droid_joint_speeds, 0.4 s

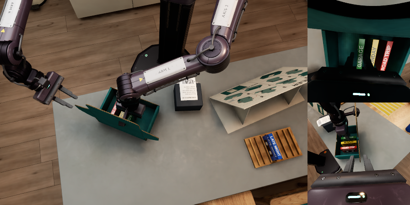R joints 82 39 -88 57 -70 36 22, 615 -182 230, 0 67 -74, 100 0 0, 28. L joints 79 8 -105 64 -67 -7 147, 546 22 75, 9 0 -100, 0 -100 0, 28. Torso joints 820. Base. Camera 772 216 1075, -30 -12 -95, -37 93 0

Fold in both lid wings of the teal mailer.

[0.00, -0.01, -0.01, -0.02, 0.00, 0.00, -0.01, 0.74, 0.23, 0.49, 0.07, 0.61, 0.11, 0.02, -0.42, 0.74, 0.002, 0.000, 0.000, 0.000]
